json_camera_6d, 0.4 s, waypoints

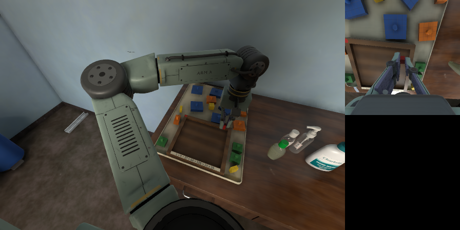R 204 29 570, 0 69 73, 96 21 -20, 11. Base. Camera 516, 0 -69 -73
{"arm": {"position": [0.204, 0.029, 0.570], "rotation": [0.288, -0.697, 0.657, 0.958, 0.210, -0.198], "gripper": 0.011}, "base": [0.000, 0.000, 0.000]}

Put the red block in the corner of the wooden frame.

{"arm": {"position": [0.118, -0.003, 0.601], "rotation": [0.352, -0.679, 0.644, 0.936, 0.259, -0.239], "gripper": 0.009}, "base": [0.000, 0.000, 0.000]}
